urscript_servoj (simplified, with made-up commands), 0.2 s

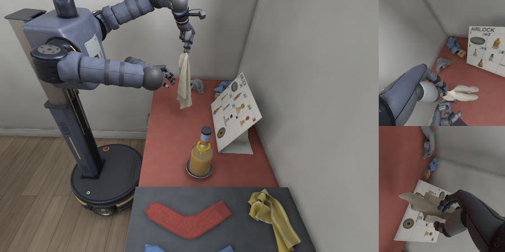R joints 81 -6 -110 112 11 -107 40, 445 91 992, 75 -48 -45, 54 84 1, 28, tips 15 25 124, 24 69 125, 6 69 126, -10 40 66, -21 39 59. L joints 112 23 -90 93 89 -115 127, 522 105 1183, -8 -15 -98, -46 -87 17, 0, tips 13 -42 125, 23 -50 125, 7 -48 125, -10 -43 56, -22 -42 51. Torso joints 729. Base. Camera 508 -848 1572, 5 72 -69, 100 0 8
right: servoj([1.4160, -0.1104, -1.9258, 1.9627, 0.1950, -1.8728, 0.7037])
right: rq_move(179)
right: set_thumb([0.015, 0.025, 0.124])
right: set_index([0.024, 0.069, 0.125])
right: set_middle([0.006, 0.069, 0.126])
right: set_ring([-0.010, 0.040, 0.066])
right: set_little([-0.021, 0.039, 0.059])
left: servoj([1.9505, 0.3996, -1.5651, 1.6157, 1.5565, -2.0133, 2.2174])
left: rq_move(255)
left: set_thumb([0.013, -0.042, 0.125])
left: set_index([0.023, -0.050, 0.125])
left: set_middle([0.007, -0.048, 0.125])
left: set_ring([-0.010, -0.043, 0.056])
left: set_little([-0.022, -0.042, 0.051])
set_torso([0.729])
set_base([0.000, 0.000, 0.0000])

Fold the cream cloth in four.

right: servoj([1.4118, -0.1148, -1.9280, 1.9560, 0.1819, -1.8754, 0.6709])
right: rq_move(180)
right: set_index([0.024, 0.068, 0.125])
right: set_middle([0.006, 0.068, 0.125])
right: set_little([-0.021, 0.039, 0.060])
left: servoj([1.9518, 0.3988, -1.5644, 1.6142, 1.5576, -2.0147, 2.2168])
left: set_thumb([0.018, -0.072, 0.111])
left: set_index([0.019, -0.034, 0.119])
left: set_middle([0.004, -0.036, 0.117])
left: set_ring([-0.010, -0.044, 0.056])
set_torso([0.728])
set_base([0.000, 0.000, 0.0003])
